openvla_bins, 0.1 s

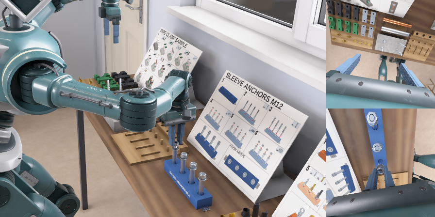R 40 104 1367, -4 91 42, -87 17 -46, 18. L -205 -287 1682, -3 91 42, 40 40 -82, 110. Base. Camera 1547, 4 -91 -42

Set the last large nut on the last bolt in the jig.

127 128 128 126 169 147 0 128 128 128 128 128 128 255 128 128 128
